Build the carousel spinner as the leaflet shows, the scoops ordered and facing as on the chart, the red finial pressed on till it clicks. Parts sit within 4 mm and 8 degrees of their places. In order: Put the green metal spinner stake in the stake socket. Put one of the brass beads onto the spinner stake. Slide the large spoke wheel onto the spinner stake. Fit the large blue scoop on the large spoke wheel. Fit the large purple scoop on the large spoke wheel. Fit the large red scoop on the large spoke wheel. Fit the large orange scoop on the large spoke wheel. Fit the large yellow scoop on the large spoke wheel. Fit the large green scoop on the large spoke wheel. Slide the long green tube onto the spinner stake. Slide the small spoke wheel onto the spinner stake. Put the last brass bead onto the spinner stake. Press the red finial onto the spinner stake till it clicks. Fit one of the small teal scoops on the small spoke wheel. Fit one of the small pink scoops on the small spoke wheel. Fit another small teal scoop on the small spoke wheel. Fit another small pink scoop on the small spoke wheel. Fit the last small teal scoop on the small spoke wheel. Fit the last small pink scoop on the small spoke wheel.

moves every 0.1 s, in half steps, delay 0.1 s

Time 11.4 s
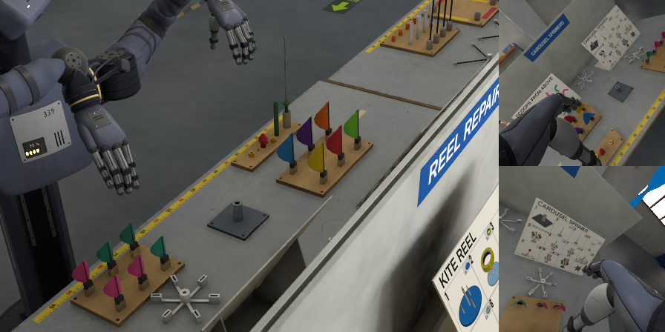C534 R426707554500600500561500421096t515488623i521606624m504606625r487607622l472604602e347666523 L475705681500600500439500579096t515512623i521394624m504394625r487393622l472396602e420711740

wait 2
Li501500500r500511501l500502501
Li502500500m501500500r500542494l502524507
Li502500500m502500500r502563467l506554496
Lr503550448l507561468
Lr502523457l505538455
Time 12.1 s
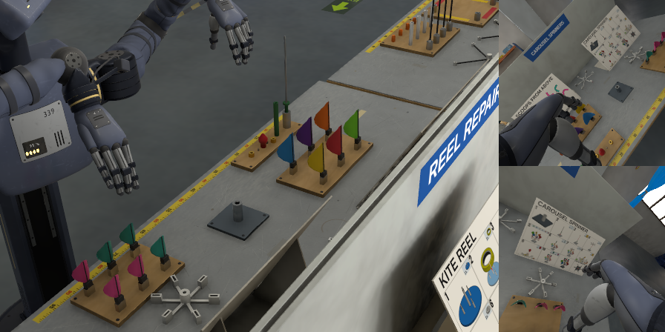C534 R426707554500600500561500421096t515488623i521606624m504606625r487607622l472604602e347666523 L475705681500600500439500579096t515512623i523395624m505394625r488438613l474424609e420711740

Ll501511465
Ll500500486
Lr500500498l501500497
Lr500500498l501500498
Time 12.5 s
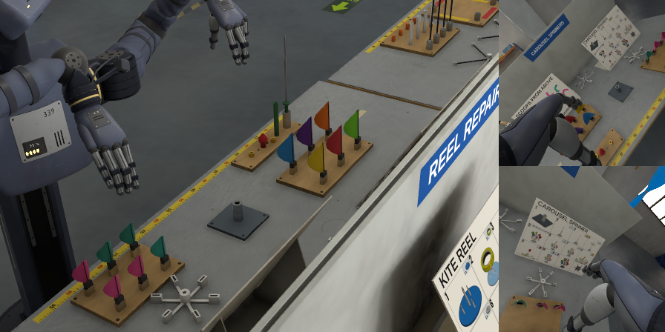C534 R426707554500600500561500421096t515488623i521606624m504606625r487607622l472604602e347666523 L475705681500600500439500579096t515512623i523394624m506394625r490461570l478462563e420711740

Ri501500500r500489501l500498501 Lr500500498
Ri502500500m501500500r500458494l502476507 Lr500500498
Ri502500500m502500500r502437467l506446496 Ll500500499
Rm502500500r503450448l507439468
Rl505462455 Lr500499499l500499499
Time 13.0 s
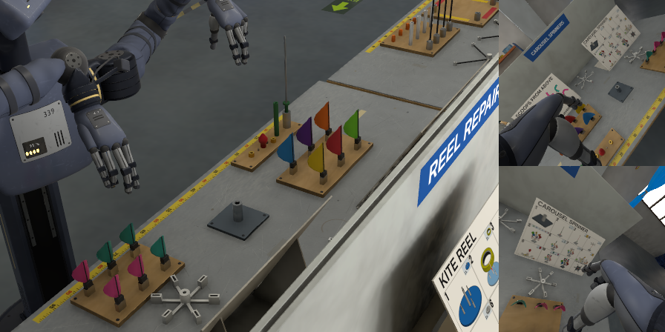C534 R426707554500600500561500421096t515488623i523605624m505606625r488562613l474576609e347666523 L475705681500600500439500579096t515512623i523394624m506394625r490461568l479462561e420711740

Rl501489465
Rl500500486 Lr500499499
Rr500500495l501500495
Rl501501497 B501500504
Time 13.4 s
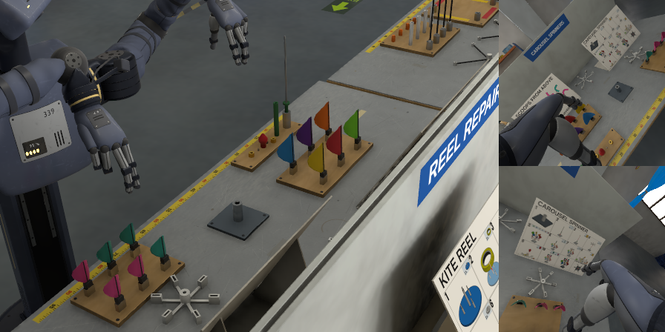C534 R426707554500600500561500421096t515488623i523606624m506606625r490540571l478538563e347666523 L475705681500600500439500579096t515512623i523394624m506394625r490460567l479461560e421711740

Rr500501497l500501497 B503500514
Rl500501499 B505500528
L500500502 B507500541
R502500502 B510500552
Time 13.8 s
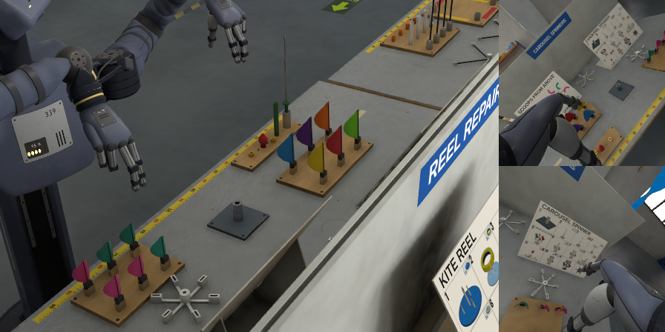C534 R429707556500600500564500423096t515488623i523606624m506606625r490540566l479539560e352666522 L474705685500600500436500577096t515512623i523394624m506394625r490460566l479461560e417711741

B512501562
R502500500 B513501570
L500500502 B514501574
R500500502 B514501574
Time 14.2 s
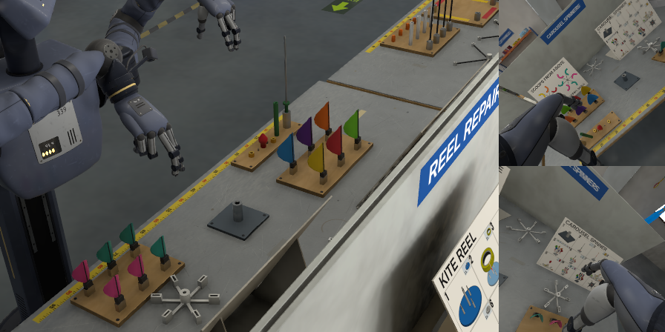C534 R446707567500600500577500436096t515488623i523606624m506606625r490541566l479539560e377666520 L467705702500600500423500564096t515512623i523394624m506394625r490460566l479461560e401711748

B514501574
B513501571
B512501565
B511501556
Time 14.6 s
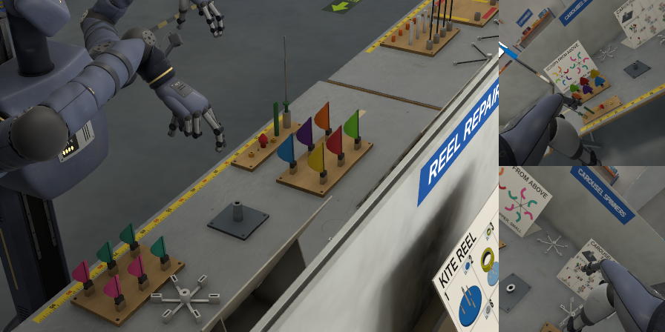C534 R464707585500600500589500454096t515488623i523606624m506606625r490541566l479539560e406666523 L454705722500600500411500545096t515512623i523394624m506394625r490460566l479461560e379712751

L500500498 B509501545
B507500533
B504500520
R498498496
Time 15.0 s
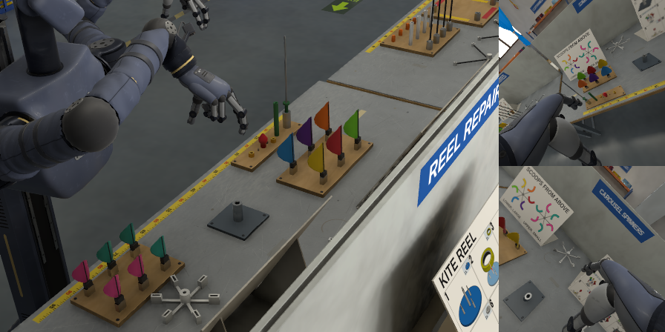C534 R473707598500600500595500468096t515488623i523606624m506606625r490541566l479539560e425666529 L444705732500600500405500532096t515512623i523394624m506394625r490460566l479461560e366712750

L500500498
hold
hold
hold
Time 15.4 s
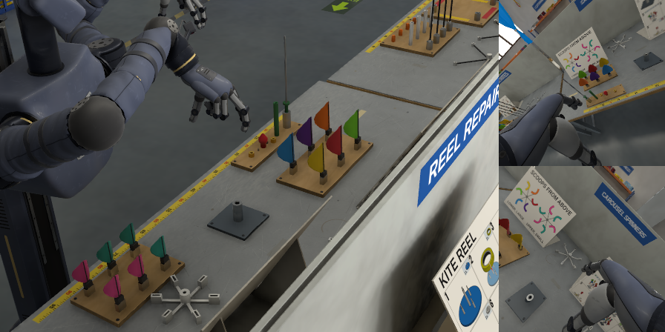C534 R473707599500600500595500469096t515488623i523606624m506606625r490541566l479539560e426666530 L443705733500600500405500531096t515512623i523394624m506394625r490460566l479461560e364712750

hold
L500498500
hold
hold
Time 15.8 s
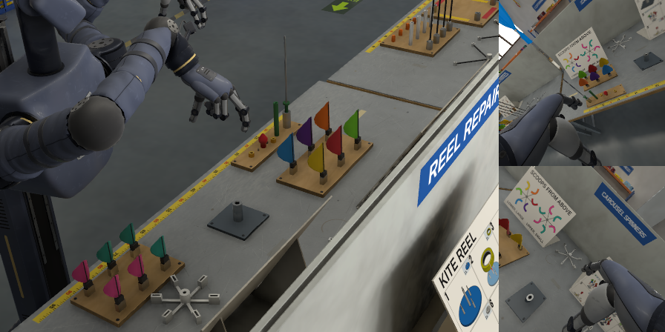C534 R473707599500600500595500469096t515488623i523606624m506606625r490541566l479539560e426666529 L443705733500600500405500531096t515512623i523394624m506394625r490460566l479461560e365711750

R496502490502498500500t500502501i500497501m500498500 L502500510500502500500t500498501i500503501m500502500
R490506480506494500500t500510501i500487501m500490500 L506502522498506502500t500490501i500513501m500510500
R482514460512488498500t500511501i500486501m500488500 L516506542498512502500t500489501i500514501m500512500
R475520442516484498500t500514501i501489500m500488500 L527510558498516502500t500486501i501511500m500512500
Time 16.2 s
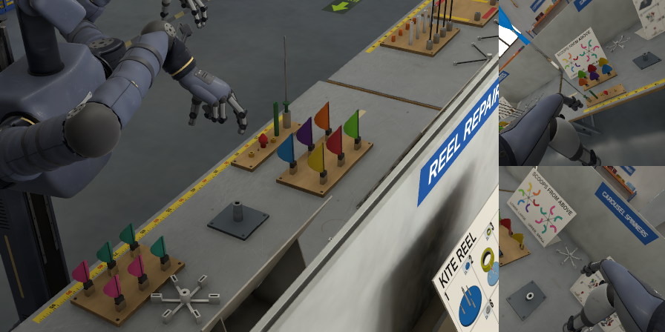C534 R472708596500600503596500472089t515494624i523596626m506600625r490541566l479539560e425667526 L444706736499600499406499534089t515506624i523404626m506400625r490460566l479461560e365711751

R471522432520480500500t500512500i501490500m500488500 L537514560498518504500t500488500i501510500m500512500
R467524426522478500500t500512500i500489500m500488500 L547520557498520504500t500488500i500511500m500512500
R467524424522478500500t500512500i500489500m500488500 L561528551498522504500t500488500i500511500m500512500
R467524424522480498500t500511500i500489500m500488500e397568417 L571532545496522504500t500489500i500511500m500512500
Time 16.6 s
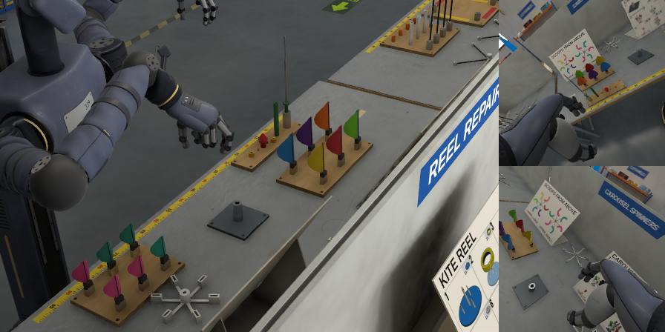C534 R465713582500598518599502487059t515509624i524582626m506585625r490541566l479539560e412680506 L453709749496600497412498547059t515491624i524418626m506416625r490460566l479461560e374711754

R469526426522480498500t500510500i500493500m500488500e389566429 L578536537496522504500t500490500i500512500m500512500
R467526426522478500500t500508500i500494500m500495500e385566443 L582540529498522504500t500491500i500506500m500511500
R469524430522478500500t500502500i500496500m500496500e392556461 L584542521498524504500t500492500i500506500m501505500
R473520438520482498500i500499500m500499500 L586544513498524504500t500497500m501503500
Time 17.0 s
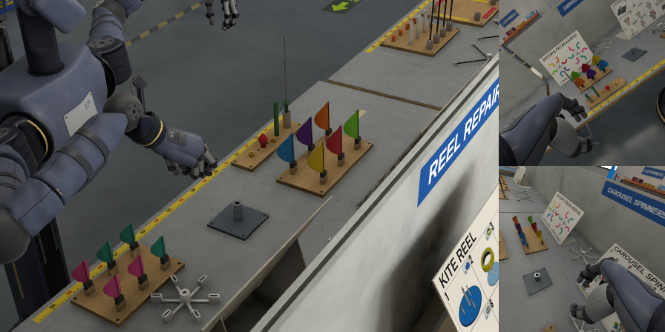C534 R458718567498594534600502503037t515521625i524573626m506573625r490541566l479539560e389695491 L470718756492600495421497562034t515478625i524429626m506430625r490460566l479461560e389708758

R481514454514488498500t500505499i500496499m500495499r500500499l500500499 L588548505496524504500t500500499i500502500m500501500
R490510472508492500500t500502500i500499500m500499500 L590550501496524504500t500496499i500503499m500504499r500500499l500500499
R496504488t500505499i500497499m500498499 L588548495496524502500t500498500i500500499m500501500
Rt500499500i500501500m500501500 L584548487498524502500
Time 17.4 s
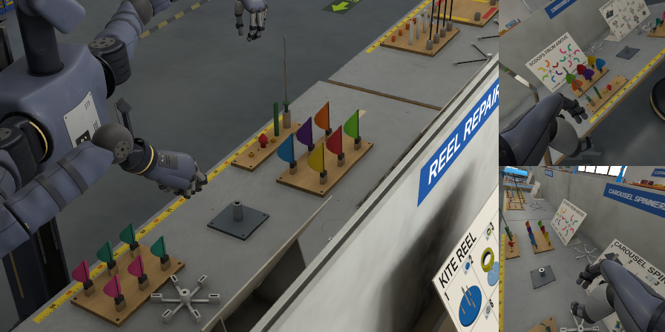C534 R454721559496591542599500511031t515523624i524570625m506570625r490540566l479539559e372702487 L489728757487599493434496575027t515475624i524433625m506433625r490460566l479461559e409706759

L582548479498524504500i500499500
L582550473496524504500
L578552467496524504500l500500501
L572552461498522504500r500500501
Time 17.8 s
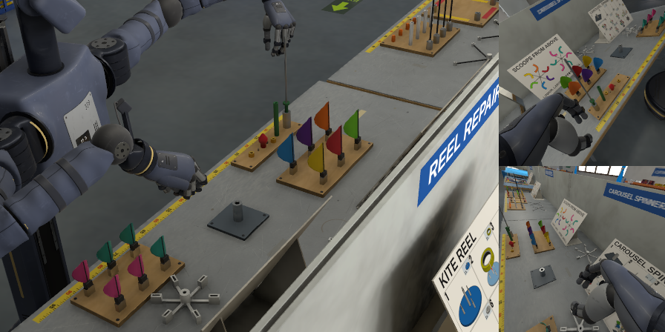C534 R454721559495591542599500511032t515523624i524570625m506570625r490540566l479539559e372702487 L506739752483598493449497586027t515474624i524432625m507433625r490460566l478461559e431705754

L562548455498522504500
L553546447496522502500
L543546438496522502500
L533544432498522504500
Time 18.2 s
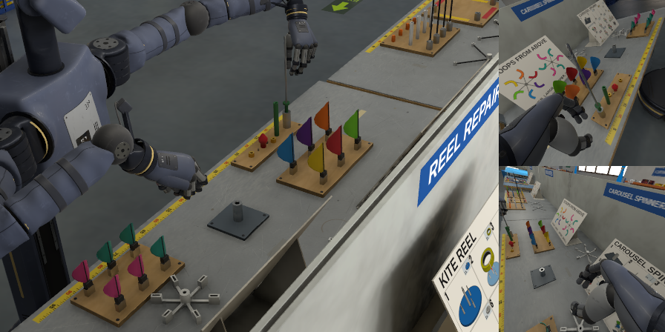C534 R454721559495591542599500511033t515523624i524570625m506570625r490540566l479539559e372702487 L519749741479597493464499593027t515474624i524432625m507433625r490460566l478461560e449707743

L519540432498520504500
L503538438496518502500e510510492
L487536454496512502500
L478532470498506500500
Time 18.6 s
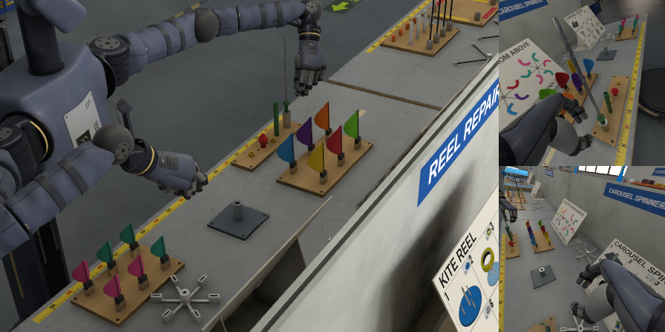C534 R454721559495591542599500511033t515523624i524570625m506570625r490540566l479539559e372701487 L522758727475597495478500598027t515474624i524432625m507432625r490460566l478461560e456711738

L480524484500502500500
L486514494
L492506496
hold
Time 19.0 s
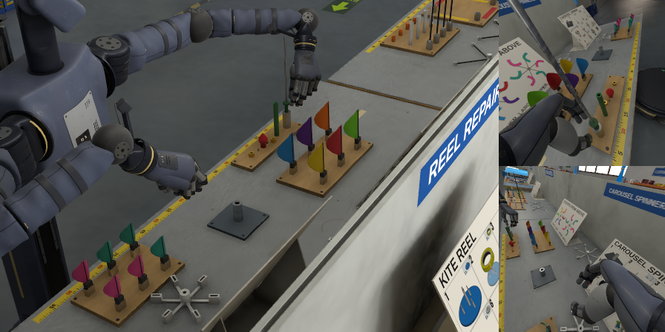C534 R454721559495591542599500511033t515523624i524570625m506570625r490540566l479539559e372701487 L518763724475597495480500598027t515474624i524432625m507433625r490460566l478461560e452712741

hold
hold
L496504500
L490510498
L486516498
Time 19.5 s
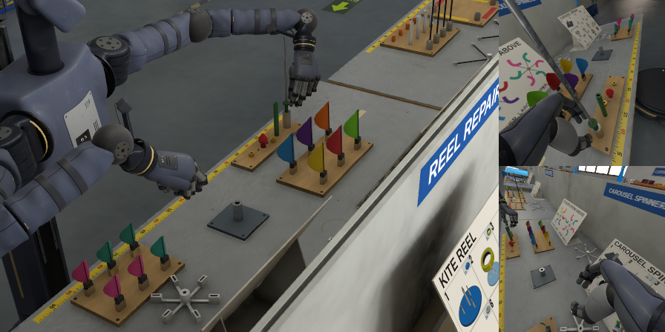C534 R454721559495591542599500511033t515523624i524570625m506570625r490540566l479539559e372701487 L517763724475597495480500598027t515474624i524432625m507433625r490460566l478461560e451712742

L484518498
L484516498
L488512496
L492506498
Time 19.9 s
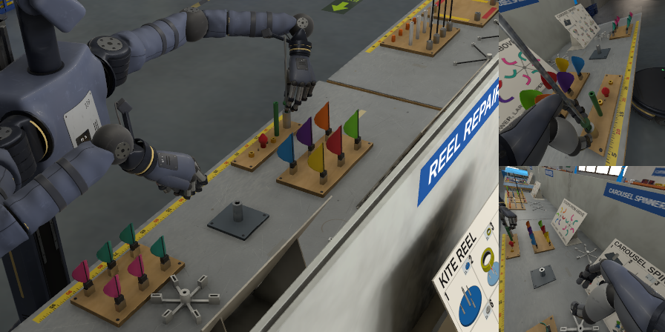C534 R454721559495591542599500511033t515523624i524570625m506570625r490540566l479539559e372701487 L514767724475597495480500598027t515474624i524432625m507433625r490460566l478461560e448712744

hold
L500500500
Lt500496500i500503501m500504500
Lt500495500m500505500
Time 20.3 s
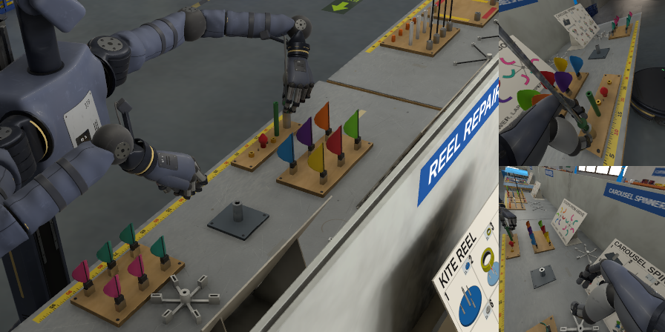C534 R454721559495591542599500511033t515523624i524570625m506570625r490540566l479539559e372701487 L513768723475597495480500598027t515474624i524432625m507433625r490460566l478461560e447712745

Lt500495500i500505500m500505500
Lt500495500i500507500m500505500
Lt500496500i500506500m500505500
Lt500496500i500506500m500505500
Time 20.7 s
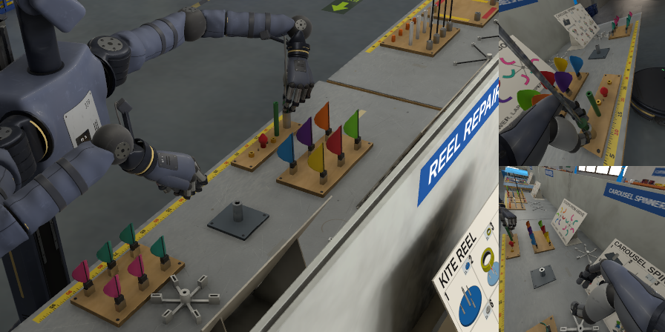C534 R454721559495591542599500511033t515523624i524570625m506570625r490540566l479539559e372701487 L513768723475597495480500598014t515468624i524439626m507439625r490460566l478461560e447712745

Lt500496500i500507500m500506500
Lt500495500i500507500m500506500
Lt500495500i499501499m500506500
R500500500 Lt500499499i499505498m500501499
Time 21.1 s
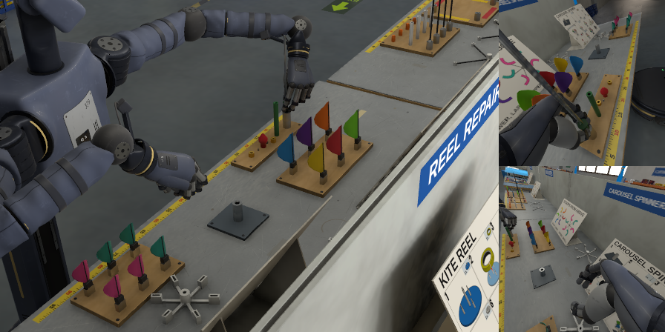C534 R454721559495591542599500511033t515523624i524570625m506570625r490540566l479539559e372701487 L513768723475597495480500598005t515464625i525443627m507445626r490460566l478461560e447712745

Lt500493498i498507498m499503498r500500499l501500499
Lt501490497i499508498m499505497r500500497l501500497
Li498508497
Lt501489496i498509497m500506497r500500497l501500497
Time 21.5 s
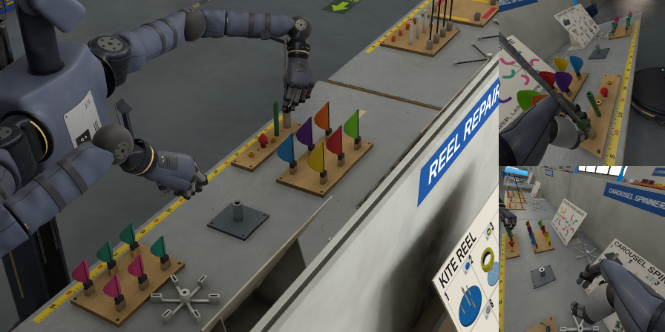C534 R454721559495591542599500511033t515523624i524570625m506570625r490540566l479539559e372701487 L513768723475597495480500598003t515463625i525445626m506445626r490460565l479461558e447712745

Lt501488496r500500497l501500497
Lt501488495m500507496r500500497
Lr500500497l500500498
Lt501488496i497509497r500500497l500500498
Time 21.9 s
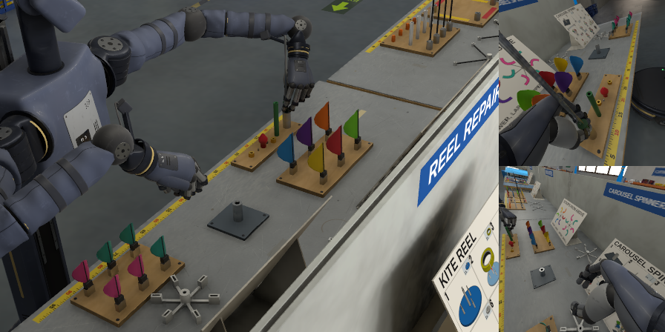C534 R454721559495591542599500511033t515523624i524570625m506570625r490540566l479539559e372701487 L513768723475597495480500598003t515463624i525445626m507445626r490460561l479461555e447712745

L498490502l500500498
L498476502
L500458502m499507497r500499498l500499498
L498442502
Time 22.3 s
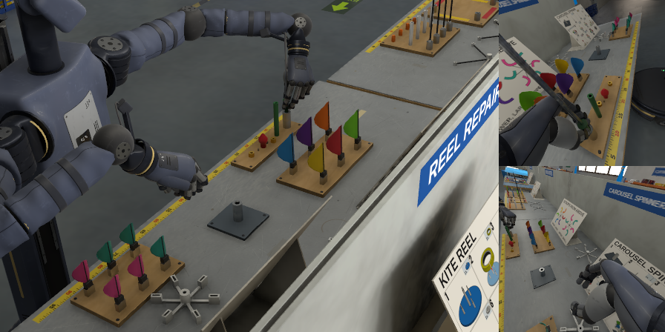C534 R454721559495591542599500511033t515523624i524570625m506570625r490540566l479539559e372701487 L513765723475597495480500598003t515463624i524445626m507445625r490460559l479461553e447712745

L498430500
L498426494t502487496r500499499l500499499
L494420480500498500500t502489496i499507497m500505497
L490416464500496500500r499498499
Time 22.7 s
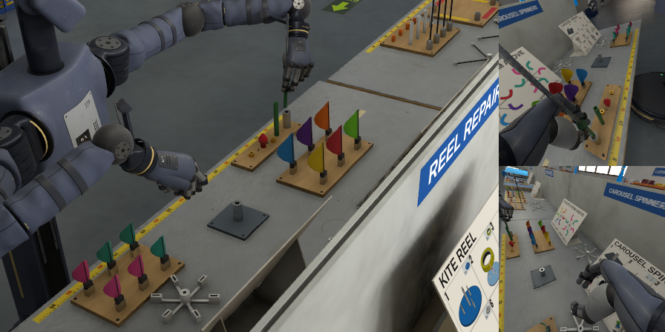C534 R454721559495591542599500511033t515523624i524570625m506570625r490540566l479539559e372701487 L513750722475597495480500598002t514463624i524446626m506446625r490459557l478459551e446709746

L483424444500494500500l500499500
L477438426500494502500i498506498m499505498
L473456412498494502500
L471472404498492500500t503488496r500499500
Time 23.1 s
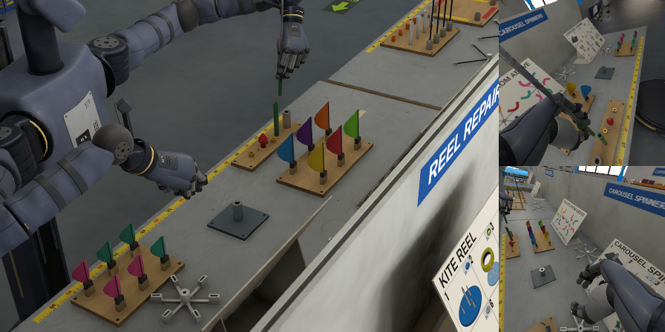C534 R454721559495591542599500512033t515523624i524570625m506570625r490540566l479539559e372701487 L509735709475597494475499597002t515463624i525446626m506447625r490458556l478458551e443706747

L469486400500492500500t502487496i498508497
L469492400500494500500t502487496
L471498402498494500500
Re500500502 L473506404498494500500e506496496
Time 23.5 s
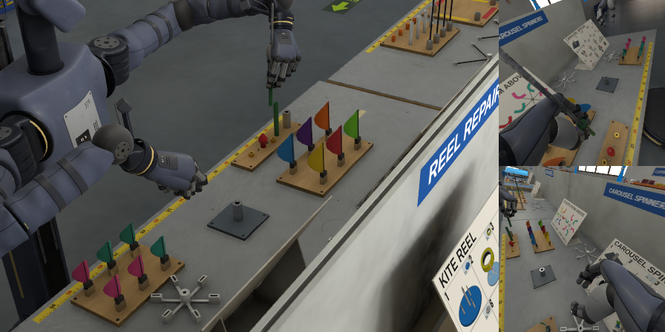C534 R454721559495591542599500511033t515523624i524570625m506570625r490540566l479539559e372701487 L502732688476597493471499596001t515463624i525446626m506447625r490457556l478458551e442706748

L471512402498494500500e512496492
L471512398498494500500e520500486
L469516394498492500500e528504484
L469520396498492500500e534502480
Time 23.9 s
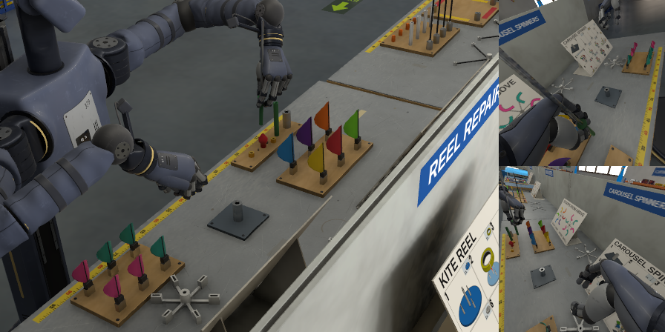C534 R454721559495591542599500511033t515523624i524570625m506570625r490540566l479539559e372701487 L496734666476597492466500594001t515463624i525446626m506447625r490457556l478458551e445706747

L469522396500494500500e540502474
L469524398500494500500e546504467
L471528398498492500500e548504463
L471530400498492500500e550504457
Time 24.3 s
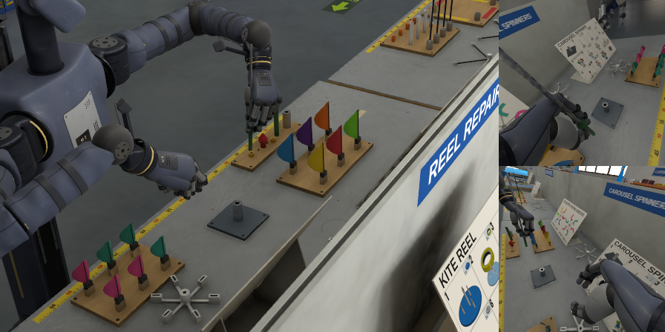C534 R454721559495591542599500511033t515523624i524570625m506570625r490540566l479539559e372701487 L488740644476597491462499592001t515463624i525446626m506447625r490457556l478458551e453707741

L471532404500494500500e551504451
L473536408500494500500
L475540420498494498500
L481540438498496498500
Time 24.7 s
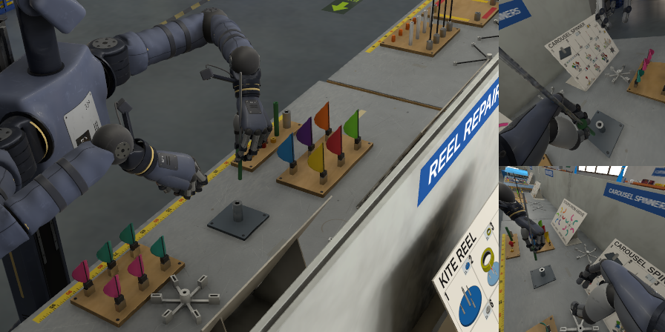C534 R454721559495591542599500511033t515523624i524570625m506570625r490540566l479539559e372702487 L482747623476596489457499590001t515463624i525446626m506447625r490457556l478458551e464708730

L488534462
L494524482500498500500
hold
L500504500
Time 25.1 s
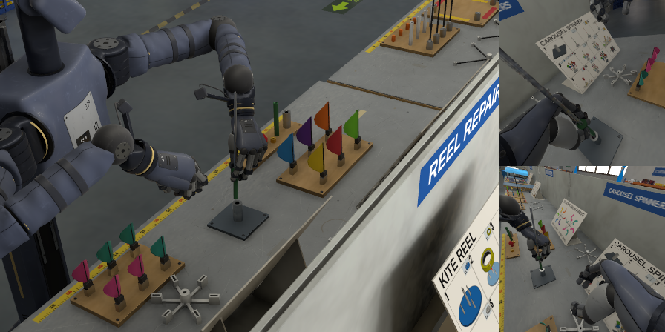C534 R454721559495591542599500511033t515523624i524570625m506570625r490540566l479539559e372702487 L480754616476597489456500590001t515463624i525446626m506447625r490457556l478458551e469711723

hold
hold
L500500500500500498500
L500502500502500496500
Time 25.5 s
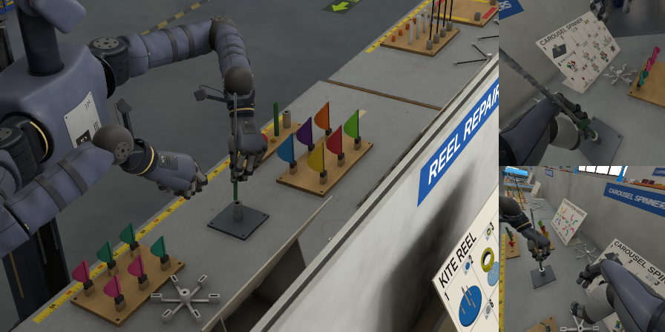C534 R454721559495591542599500511033t515523624i524570625m506570625r490540566l479539559e372702487 L480754616477597489456500590001t515463624i525446626m506447625r490457556l478458551e469711723

L498506500504500494500
L498508498504500494500
L498510498502500496500
L500512500
